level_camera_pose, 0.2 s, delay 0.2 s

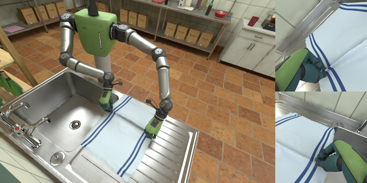R -110 741 500, 30 92 -23, -45 -8 -89, 0, tips 15 43 125, 25 49 125, 6 50 125, -10 40 65, -21 39 59. L 136 747 346, -1 100 -3, 60 3 80, 0, tips 14 -35 125, 21 -48 125, 3 -47 126, -13 -47 121, -28 -49 110. Camera 1041, 7 73 68, 100 -10 0
R472685375530592477455492411000t500500500i500500500m500500500r500500500l500500500 L534687336499600497560503580000t500500500i500500500m500500500r500500500l500500500

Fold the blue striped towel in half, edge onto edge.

R473683376530593477455493411000t502519493i497491496m499490495r500500496l501501496 L534685337499600497560503580000t502478492i498510496m501505497l501499500
